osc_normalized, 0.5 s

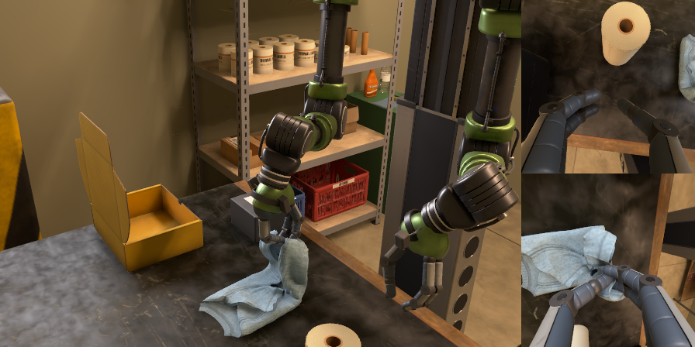R 415 0 977, -26 0 -97, -97 0 26, 0, tips 0 -2 140, 12 2 143, -12 9 145. L 387 288 1000, 34 0 -94, 0 -100 0, 24, tips 0 21 146, 12 -20 147, -12 -20 146. Base. Camera 1047 750 1612, -54 -71 -44, -80 61 0

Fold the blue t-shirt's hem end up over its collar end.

[0.038, 0.000, 0.011, 0.003, 0.012, 0.000, 1.00, 0.000, 0.000, 0.000, 0.000, 0.000, 0.000, 0.000, 0.000, 0.000, -0.002, 0.000, 0.001, 0.000, 0.000, 0.000, 0.61, 0.000, 0.000, 0.000, 0.000, 0.000, 0.000, 0.000, 0.000, 0.000, 0.000, 0.000, 0.000]
